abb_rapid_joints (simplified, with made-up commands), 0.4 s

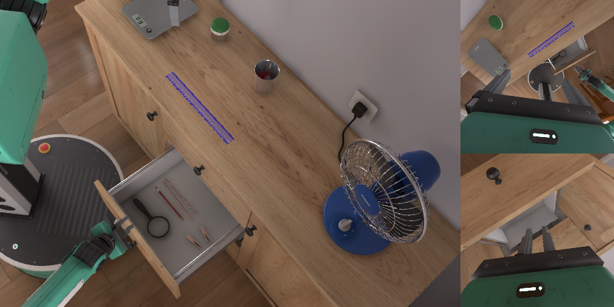R joints 37 68 -89 123 -132 15 -151, 376 -176 276, 28 70 -66, -63 65 42, 21. L joints 146 41 -118 97 131 -98 49, 506 231 839, 0 0 -100, 0 -100 0, 110. Torso joints 507. Camera 654 -589 1714, 2 44 -90, 99 9 6
T_ROB_R: MoveAbsJ [37.4,67.8,-89.0,123.0,-131.6,15.0,-151.4], v10, fine, tool0;
T_ROB_R: g_MoveTo 20.8;
T_ROB_L: MoveAbsJ [146.2,40.6,-117.7,97.2,131.3,-98.0,49.2], v10, fine, tool0;
T_ROB_L: g_MoveTo 110.0;
Set_torso [506.7];

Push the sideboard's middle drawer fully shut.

T_ROB_R: MoveAbsJ [51.4,66.0,-117.0,111.2,-130.6,-6.8,-152.4], v300, fine, tool0;
T_ROB_R: g_MoveTo 20.2;
T_ROB_L: MoveAbsJ [146.1,40.6,-117.7,97.2,131.2,-97.9,49.2], v10, fine, tool0;
